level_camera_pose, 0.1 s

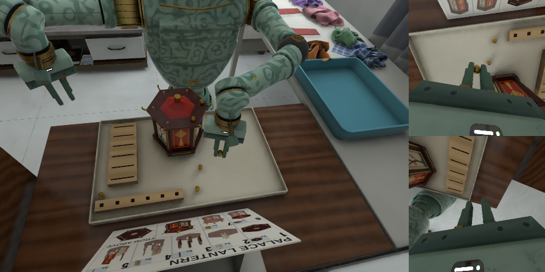R -350 454 444, 1 100 0, -76 0 -65, 20. L 90 573 362, -1 98 -18, -99 2 16, 15. Base. Camera 721, 6 80 59, 100 -7 0
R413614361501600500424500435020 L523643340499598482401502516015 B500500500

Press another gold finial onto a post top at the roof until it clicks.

R412614361 L509634347499599483401501516000
